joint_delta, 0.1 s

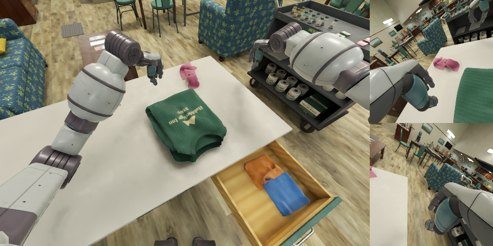R joints 90 47 -68 72 50 -50 34, 956 -392 936, 14 -1 -99, 99 -6 14, 31, tips 21 33 153, 30 83 155, 6 84 155. L joints 60 28 -28 107 32 -84 20, 778 137 966, 7 -3 -100, -96 27 -8, 27, tips 22 -34 153, 30 -82 155, 6 -82 155. Torso joints 475. Base. Head 0 55. Camera 191 0 1426, 57 0 -82, 0 -100 0

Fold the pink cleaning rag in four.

R500500500500501500500501t500500500i500500500m500500500 L535453475439431494544501t500501500i500500500m500500500 B500500500 E500499
